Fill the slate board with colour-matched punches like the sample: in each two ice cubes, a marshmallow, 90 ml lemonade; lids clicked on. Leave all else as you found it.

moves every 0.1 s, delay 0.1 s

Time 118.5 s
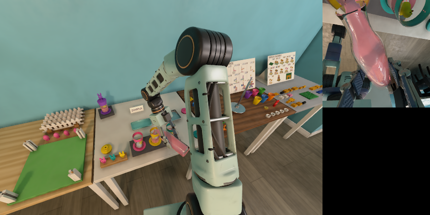C542 R516646350541584463567500574058e522526323

hold
R500498500499500499500
hold
hold
R500500500501500501500
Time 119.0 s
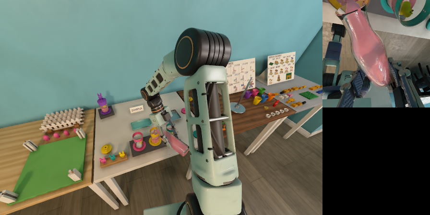C542 R516645350541583462567500574058e522526324

R500504500504500504500e508495495
R501508499507500508500
R501512499510500511500
R500514500512500513500
R499513501512500513500
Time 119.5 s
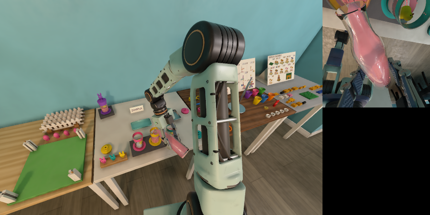C542 R516649350532590471567500574058e526522319

R498511502512500513500
R497507503511500513500
R497503503511500512500
R498500502507500507500
R499499501502500502500
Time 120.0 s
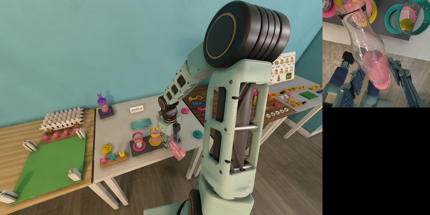C542 R515655351508599493567500574058e533516309

hold
R500499500
hold
hold
hold
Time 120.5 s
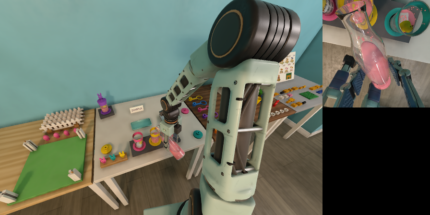C541 R515655351506600494567500574058e534515308

hold
hold
hold
hold
hold
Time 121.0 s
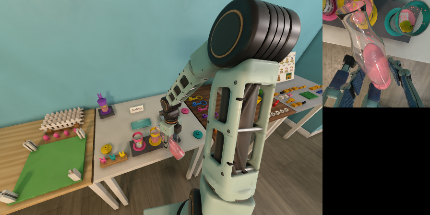C542 R515655351506600494567500574058e534515308

hold
hold
hold
hold
hold
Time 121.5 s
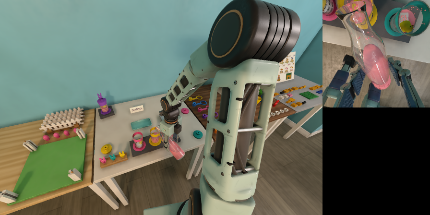C542 R515655351506600494567500574058e534515308

hold
hold
hold
hold
hold
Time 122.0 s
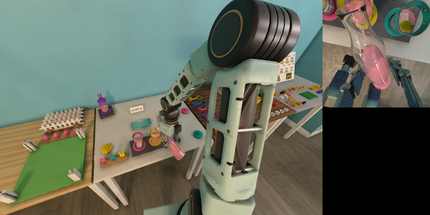C542 R515655351506600494567500574058e534515308

hold
hold
hold
hold
hold
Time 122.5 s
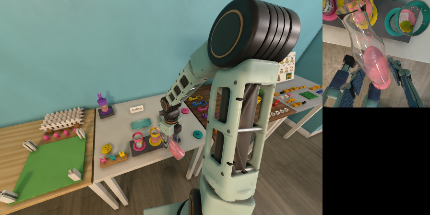C542 R515655351506600494567500574058e534515308

hold
hold
hold
hold
hold
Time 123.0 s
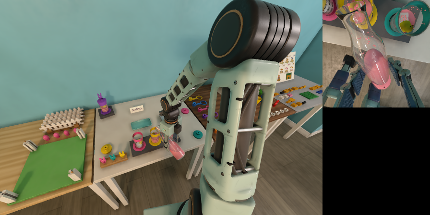C542 R515655351506600494567500574058e534515308

R496493498
R491488496
R481490493
R472496490
R466499488
